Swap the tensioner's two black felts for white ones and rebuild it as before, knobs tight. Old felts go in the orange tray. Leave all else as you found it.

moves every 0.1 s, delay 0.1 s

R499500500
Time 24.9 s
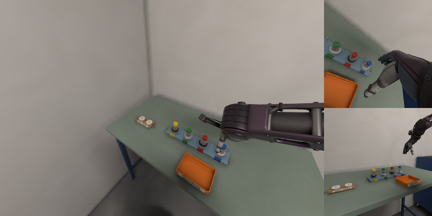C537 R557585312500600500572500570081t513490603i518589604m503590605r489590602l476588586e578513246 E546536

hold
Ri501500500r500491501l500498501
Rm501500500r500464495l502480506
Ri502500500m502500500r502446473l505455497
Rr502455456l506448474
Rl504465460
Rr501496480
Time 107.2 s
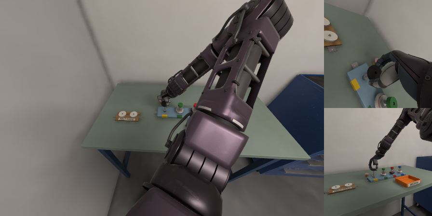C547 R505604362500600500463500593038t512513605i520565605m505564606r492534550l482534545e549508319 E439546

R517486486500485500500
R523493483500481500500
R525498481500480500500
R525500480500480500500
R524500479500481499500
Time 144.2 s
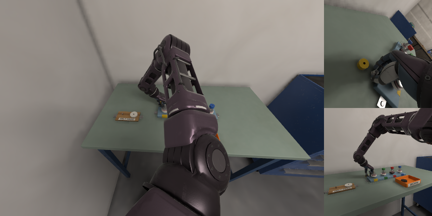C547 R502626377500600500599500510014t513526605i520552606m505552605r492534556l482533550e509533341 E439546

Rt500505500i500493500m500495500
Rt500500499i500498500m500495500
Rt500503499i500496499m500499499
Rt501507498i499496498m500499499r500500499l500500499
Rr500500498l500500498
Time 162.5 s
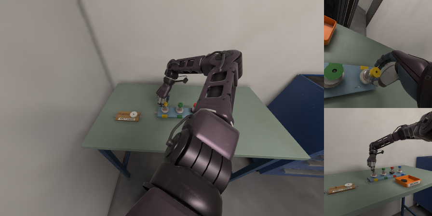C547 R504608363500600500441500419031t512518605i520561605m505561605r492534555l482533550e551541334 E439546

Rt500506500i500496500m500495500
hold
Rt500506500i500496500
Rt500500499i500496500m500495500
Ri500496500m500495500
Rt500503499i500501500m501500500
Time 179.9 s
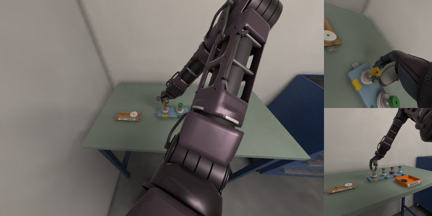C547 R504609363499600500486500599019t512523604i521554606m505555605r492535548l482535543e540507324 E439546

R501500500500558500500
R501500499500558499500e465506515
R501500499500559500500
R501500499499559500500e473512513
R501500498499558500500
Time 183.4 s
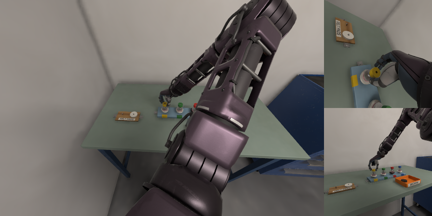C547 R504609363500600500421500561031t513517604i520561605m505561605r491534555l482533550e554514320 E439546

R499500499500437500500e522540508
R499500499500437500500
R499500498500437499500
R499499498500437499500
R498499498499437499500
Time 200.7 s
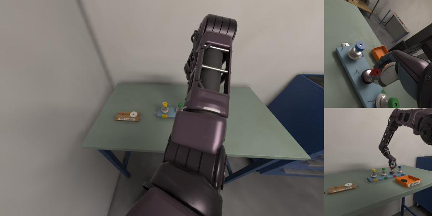C547 R550609360500600500539500408018t513523604i520553605m505555605r492534553l483533548e534519333 E439546

R499499499501468500500r500500498l501500498
R499499499501454500500r500500498l500500498
R499499499500446499500e481478491
R500499499500443499500t500527489m500486494r500500498l500500498
R500499499500442499500
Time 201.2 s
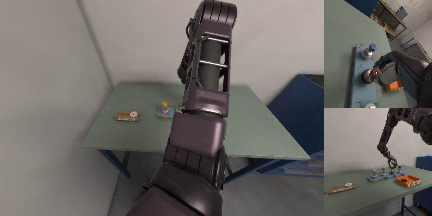C547 R550609360500600500590500456018t515523604i521552605m505554605r492534551l482533545e527511330 E439546

R501499499500441499500
R501499499500445499500i497488496r500501498l500501499
R501499498500450500500e490488492
R501499497499455500500e526490488
R502499497500453500500e567494479
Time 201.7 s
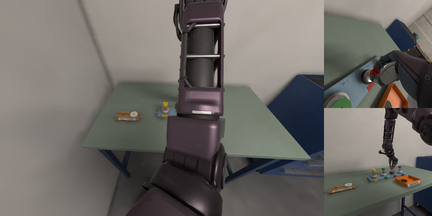C547 R550609360500600499591500542018t515523604i520553605m506555605r492534548l482534544e524503324 E439546

R502499498501448500500e590502470
R502499498502444500500t498527489i498486495r499501499l500501499
R502500499501442500500
R502500499501442499500
R502499499501442500500
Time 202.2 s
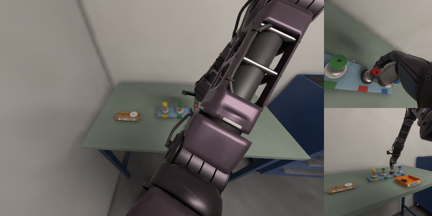C547 R549609360499600499523501597018t515523604i520553605m506555605r491535547l482535543e557505310 E439546

R502499499501442500500
R503500499501442500500
R503500499501442499500t498526489r500501499
R503500499501442499500
R503500500500443499500
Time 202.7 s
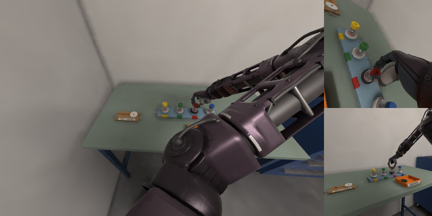C547 R549609360500600500433500574018t513524604i520553605m506556605r491536547l482535543e579521296 E439546

R503500500500443500500
R502500501500442500500
R502500501501443500500
R501500501501442500500t503524491m498482493
R501500502500444499500e475510542
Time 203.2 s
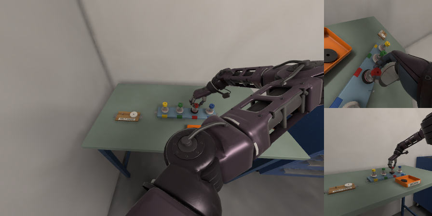C547 R550609359500600500401500488018t510525603i520553605m506557606r491536547l482535543e580537305 E439546

R500500502500460500500e476501535
R499500502500480500500
Rt503525490i498488495
hold
hold
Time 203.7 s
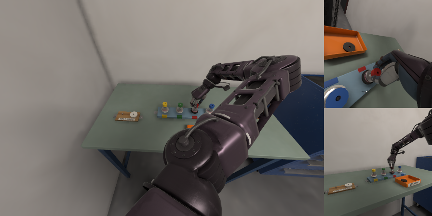C547 R550609360499600500412499453017t511524604i520552605m503556606r491536547l482535543e574537314 E439546

R499500501500504499500t502516495i499492498m501490496
R499500501500508500500t500503500i500499500m500498500e499495499
R500500501501517500500t500498500i500502500m500502500
R500500501501527500500t500496500i500504500m499503500
R499500501501543500500t501494500i500507500m500505500r500499501l500500501
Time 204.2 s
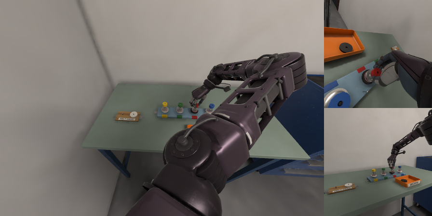C547 R550609360500600500405500470023t511522604i520555605m504559606r491536547l482535543e575534311 E439546

R499500501500555500500i499507500m501504499l501498502
R499499501500562500500t501497500i499506500r500498505l500498504
R499499500500563500500i500502500m501500499r500499504l500499503
R498499500500564500500m501498500l500500502
R498499500500564501500i500499500m501498500r500500502l500501503
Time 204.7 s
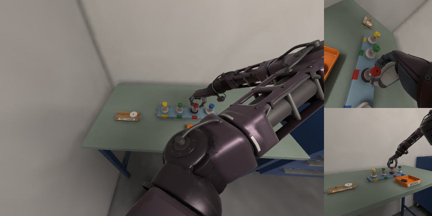C547 R549609360500600499421500562032t512517604i520562605m505562605r491534551l482533546e577521299 E439546

R499499500501562500500i500499500
R499499501501562500500r500500502
R499500500500563500500r500500502
R499500500500563500500e468485529
R500500500500563499500r500500502
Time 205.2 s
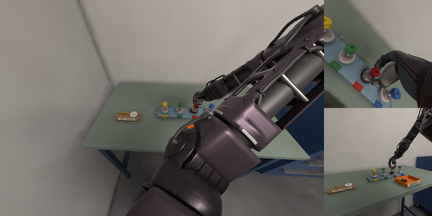C547 R549609360499600500513501599031t512517604i520561605m505561605r491534554l481534549e566509304 E439546

R500500500500563499500
R500500499500563499500
R500500499500563500500
R499500499500563500500e483516527
R499500499499562500500e482516526
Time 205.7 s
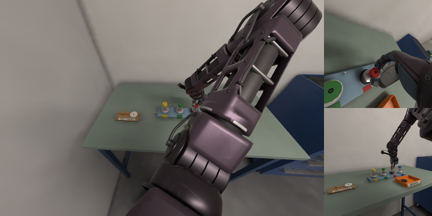C547 R550609360500600501592500539031t512517604i520561605m505561605r491534555l481534549e555512318 E439546

R498500498499562500500e473511526
R498500498499563500500e464506525
R498500499500563500500e459505524
R498500500500563500500t501501501e462508522
R499499500500563501500e469512519
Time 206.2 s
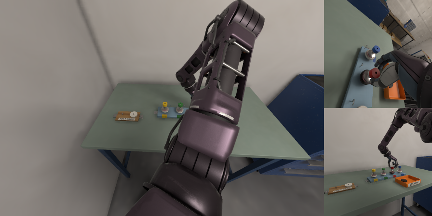C547 R550609360501600500581499441032t512517604i520561605m505561605r491534555l481534549e539515329 E439546

R498500500501559501500
R499500500501540501500
hold
hold
hold
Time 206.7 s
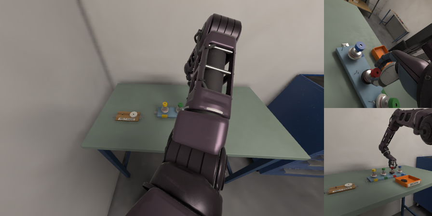C547 R550609360500600500537500407031t513518605i520561605m505561605r491534555l481534549e536520333 E439546

R498499499
hold
Rt500507499i500495500m500495500l501499501
hold
Ri500495500m500495500
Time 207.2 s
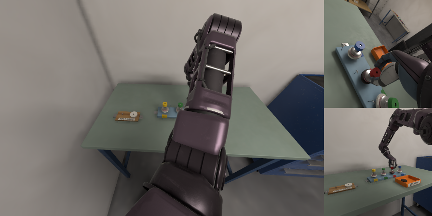C547 R550609360500600500537500407024t513521605i520558605m505558605r491534555l482533550e536519333 E439546

Rt500499500i500495500m500495500
Rt500499500i500495500m499500500
Rt500505499i500499499m500498499
Rt501513497i499497499m500496498r500500498l500500499
Rt502519495i499495498m500493497l500500498
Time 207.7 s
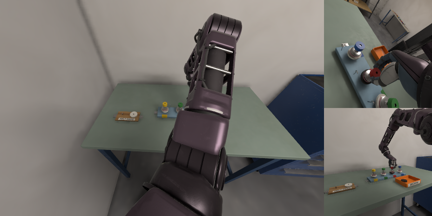C547 R550609360500600500537500407022t513521604i520555605m505556605r491534555l482533550e536519333 E439546

R500499499500498500500t501513497i499495499m500495498r500500497
R500499499500489500500t501513497i499494499m500493498l501500498e494498501
R500499498500476500500r500500498l501501498
R499499498500461499500t501514496r500500498
R499499499500449499500i499495498r500500498l500500498
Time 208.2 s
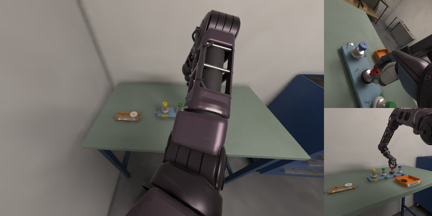C547 R550609360500600500561500421020t514522605i520554605m505555605r492534552l483534547e534516332 E439546

R499499499500444500500t500516495i499494498r500500498l500500498
R500499499500442500500t500517495i499493498m499493497r500500498
R500499500500441500500t500518494m499492497r500500498l500500498
R500499500501442499500r500501498
R500499500501445499500t499518494i499493498l500501499
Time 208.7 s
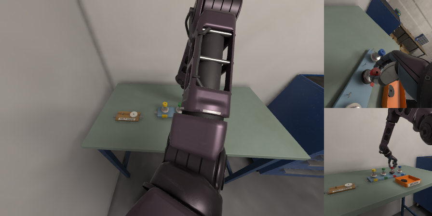C547 R550609361500600500600500504019t514523604i520554605m504555605r492534549l482534544e526506327 E439546

R501499498500448500500l500501499e510488488
R501499498499447500500e553494480
R501499499500445500500r500501499l500501499e581501471
R501499500501443500500
R501499500502442500500
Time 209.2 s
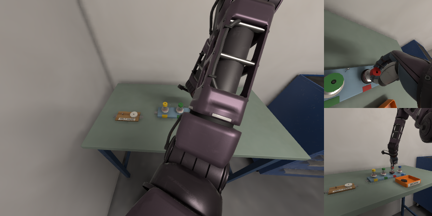C547 R549609360499600499559501580019t514523604i520555605m504555605r492535547l482535543e546503316 E439546

R500499500501442500500
R500499500501442499500t497517495
R501499500501442499500
R501499501501441499500
R501500501501442500500
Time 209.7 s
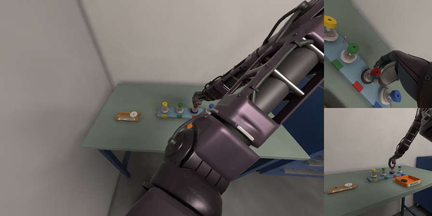C547 R549609360500600500467500595019t513523604i520555605m504555605r492536547l482535543e571512300 E439546

R501500501500443500500
R500500501500442500500
R500500502500442499500
R500500502501442500500e504541521
R499500502501441500500
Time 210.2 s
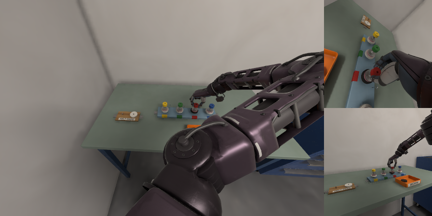C547 R549609360500600500404500529019t513524604i520555605m504556605r492536547l482535543e582532300 E439546

R499500502501441500500
R498500502500442499500e476514543
R498500502500457500500e477504534
R498500502500478500500
hold
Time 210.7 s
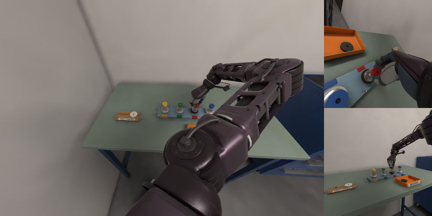C547 R550609360500600500411500454019t512524604i520555605m504556605r492536547l482535543e575538313 E439546

hold
R498500502500503500500t499514496
R498500502500507500500t499506498i500497499m500496498e498495501
R498500501500517500500t500499500i500501500m500501500
R498500501501527500500t500497500i500503500m500502500
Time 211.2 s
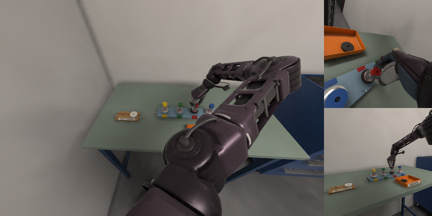C547 R549609360500600500408500461021t512523604i520556605m504557605r492536547l482535543e574537313 E439546

R498500501501543500500t500496500i499505500m500504500
R498500501500554500500t500496500m500504500
R499499500500561500500m500502500
R499498499500563500500r500500503l500499503
R499498499500563500500r500499503
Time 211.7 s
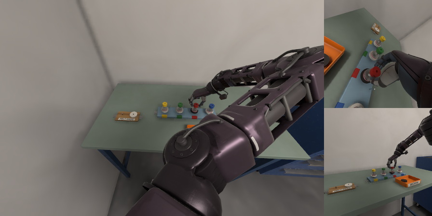C547 R549609361500600500410500543030t512518604i519561605m504561605r492536548l482535543e578525301 E439546

R499499499500564501500m501500500r500500504l501498505
R499499500501563500500r500500503l500499502
R499499501501563500500r500500503l501498503
R499499501500563500500
R499500500500563500500l501499502
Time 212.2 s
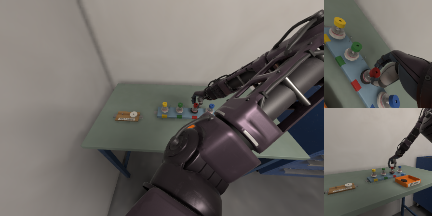C547 R549609361499600500492500600030t512518604i519561605m505561605r492535553l482532548e568510303 E439546

R500500499500563499500r500500502e463489533
R500500499500563499500
R500500499500563499500l500500501
R499500499500563500500r500499501
R499500498500563500500
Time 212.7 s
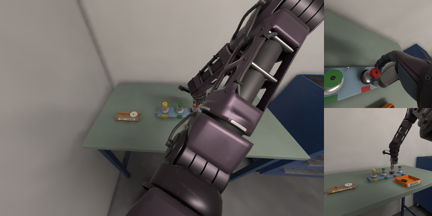C547 R550609361500600500582500557030t512518604i519561605m505561605r492535555l482532550e554509317 E439546

R499500498500563500500l500501500e484517524
R499500498499563500500e481516524
R498500498499562501500e472511523
R498500498499563501500e466508523
R498500499500563500500e463508521
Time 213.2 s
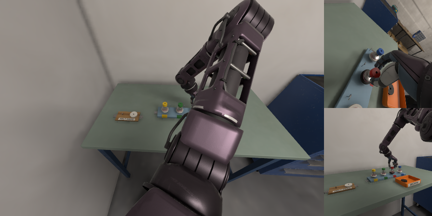C547 R550609360500600500591500459030t512518604i519561605m505561605r492534555l482533550e543514327 E439546

R498500499500563500500e469513520
R498500500500559501500
R499500500500540501500e499515508
hold
hold
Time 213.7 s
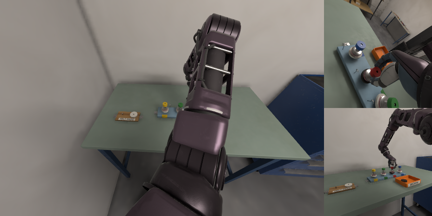C547 R549609360500600500537500407030t512518604i519561605m505561605r492534555l482533550e535520333 E439546

hold
hold
Rt500505500i501495500m500495500
hold
Ri500495500m500495500
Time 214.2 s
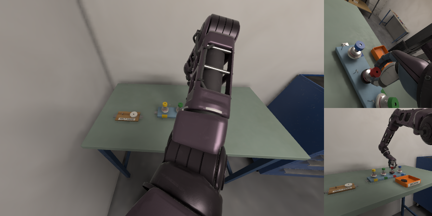C547 R549609360500600500537500407024t512521604i520557605m505558605r492534555l482533550e536520333 E439546

Rt500499500i500495500m500495500
Rt501502499i499498499m500498499
Rt501510498i499496499m500496498r500500499l500500499
Rt502517496i499494498m499494497r500500497l500500498
Rt502519495i499492498m499492497
R499499499500494500500i499491498m499491497l501500498
R499499498500483500500t501517495r500500498l501500498
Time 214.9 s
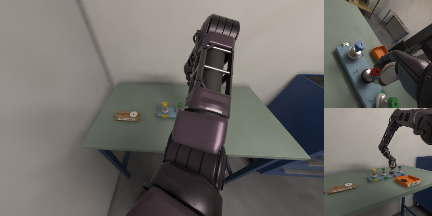C547 R549609360500600500539500408020t513523604i520555605m505556605r492534553l482533548e536520333 E439546

R499499499501468500500m500491497r500500498
R499499499501455500500i499491497r500500498l500500498
R499499499501446500500
R499499499500443499500t499517494r500500498l500500498
R499499500500442499500e481478489
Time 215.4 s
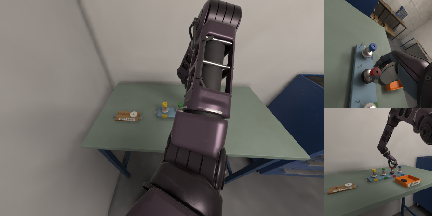C547 R550609360500600500590500456019t513523604i520554605m505555605r492534550l482533545e531511329 E439546

R500499500500441499500
R499498500500443499500i498492498r499501498l500501499
R499498499500446500500e497486489
R500498499499448500500e535490484
R500498499500446501500e572497475
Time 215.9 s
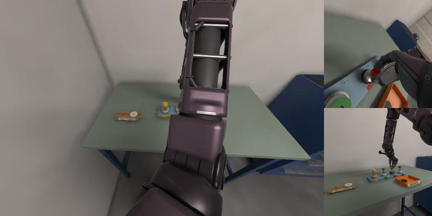C547 R550609360500600499589500545020t513523604i520555605m505555605r491535548l482534543e528503323 E439546

R500499500501443500500e581504469
R500499500502442500500
R499498500501442499500
R499498500501442499500
R500498501501442500500
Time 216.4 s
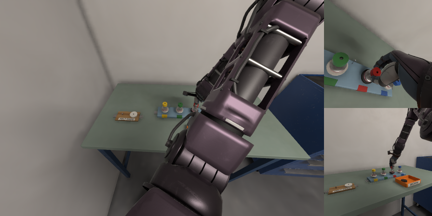C547 R549609360500600499516501599019t512523604i520554605m505555605r491535548l482534543e559506309 E439546

R500498501501441500500
R500499500501442499500
R500499501501442499500
R499499501500441499500
R499499501500441500500e521548502
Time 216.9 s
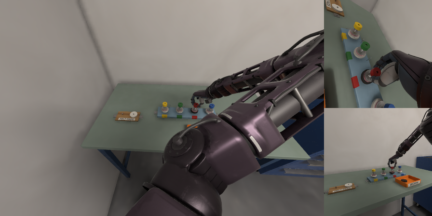C547 R549609360500600500428500569019t512523604i520554605m505555605r491535548l482534543e579522297 E439546

R499499501500442500500
R499499502500442500500t499517495r500501499l500501499
R498499502500442499500
R498498502501441500500
R498498502501448500500e476509539
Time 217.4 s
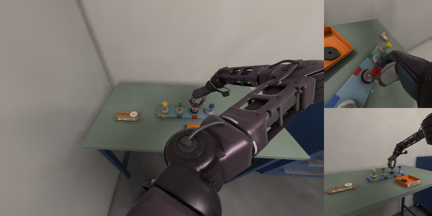C547 R549609360500600500402500482019t512523604i520554605m505555605r491535547l482535543e578538308 E439546

R497499502500467500500
R497499502500486500500
hold
hold
R497499501500504500500t498515496i499492498m500492497r500501500
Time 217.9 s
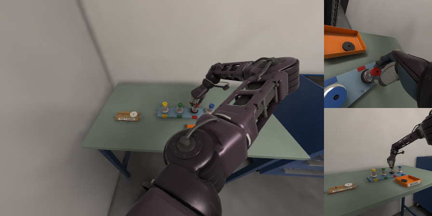C547 R549609360499600500412499453019t512523604i520555606m505556605r491535547l482535543e574538314 E439546

R497499501500508500500t499507499i500496499m500496499e498492500
R497499501500517500500t500499500i500501500m500501500r500499500
R497499502501527499500t501498500i500503500m500503500r500499500
R498499501501542500500t501496500i499505500m500504500
R499499500500554500500t500496500i499504500m500504500
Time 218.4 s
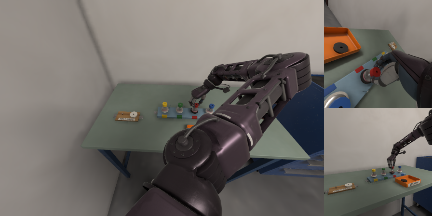C547 R549609361500600500401500485025t512520604i520558606m505558606r492535547l482535542e576533309 E439546

R499499499500562500500
R499498499500564500500t500499500i500502500r500500501l500499503
R498498499500563500500r500499505
R499499500500564501500l500498505
R499499500501563500500l500499502
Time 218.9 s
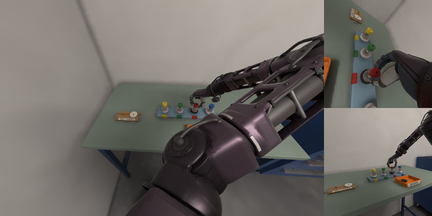C547 R549609361500600499436500576031t512518604i520561606m505561606r492534551l482534546e576518299 E439546

R499499500501563500500l500500501
R499499500500562500500r500500502l501500501
R500500500500562500500e464483530
R500500500500563499500
R500500499500563499500r500500502l500500501
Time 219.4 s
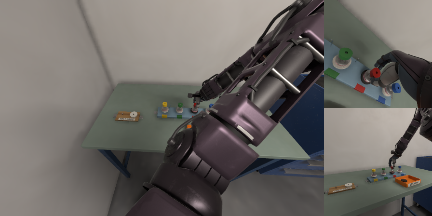C547 R549609361499600500533500594031t512518604i520561606m505561606r492534553l482533548e561507309 E439546

R499500499500563499500l500500501
R500500498500564500500r500500502l500500501
R500500498500563500500l500500501
R499500498500563500500l500500501e485517524
R499500498499563500500e481516523
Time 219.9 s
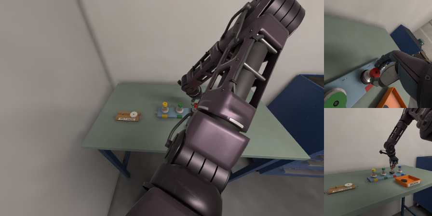C547 R550609360500600501598500520031t512518604i520561606m505561606r492534556l482533549e550512321 E439546

R498500498499563501500e471511523
R498499498499563501500e465508522
R498499499500563500500e463509522
R498500499500563500500e469513520
R499500499500559501500
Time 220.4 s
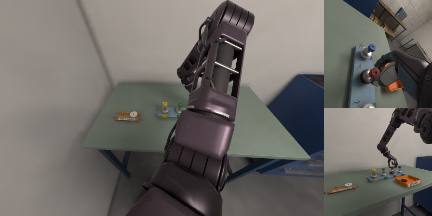C547 R550608360501600500567499426031t512518604i520561606m505561606r492534556l482533550e536516331 E439546

R499500500500540501500e499515508
R499500499500518501500
hold
hold
R499499499
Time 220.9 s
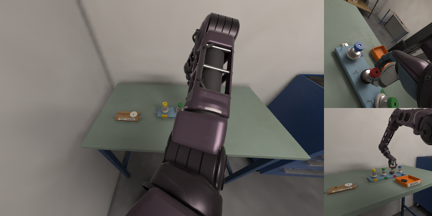C547 R549608360500600500536500407031t512518604i520561606m505561606r492534556l482533550e535519333 E439546

Rt500505500i500494500m500494500
hold
Rt500505500i500494500m501494500
Rt500499500i500493500m501494500
Rt501504499i500497499m500497499
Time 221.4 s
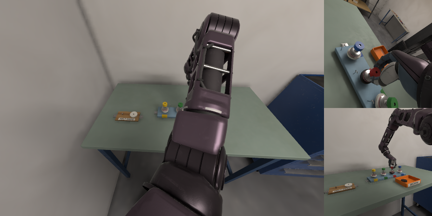C547 R549608360500600500537500407023t512520605i520556606m506556606r492534556l482533550e535519333 E439546

Rt501512497i499494498m499495497r500500498l501500499
Rt502519495i499493497m499493496l501500498
Rt502519494i499491497m500492496r500500497
R499499499500494500500m500491496l500500498
R499499499500483500500r500500498l500500498
